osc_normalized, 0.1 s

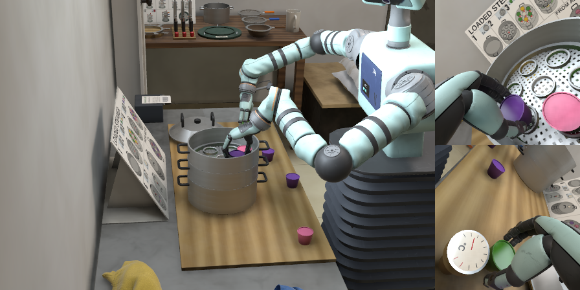R 399 -424 45, 0 0 -100, 38 92 0, 56, tips 13 4 105, 18 74 105, 4 73 105. L 497 98 186, 5 -10 -99, -99 -13 -3, 35, tips 13 -15 104, 17 -63 105, 3 -62 105. Base. Camera 704 1670 999, -8 -89 -44, -100 9 1

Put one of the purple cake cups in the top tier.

[0.000, 0.000, 0.000, 0.000, 0.000, 0.000, -0.42, 0.000, 0.000, 0.000, 0.000, 0.000, 0.000, 0.000, 0.000, 0.000, 0.000, -0.003, -0.018, 0.000, 0.000, 0.000, 0.51, 0.000, 0.000, 0.000, 0.000, 0.000, 0.000, 0.000, 0.000, 0.000, 0.000, 0.000, 0.000]
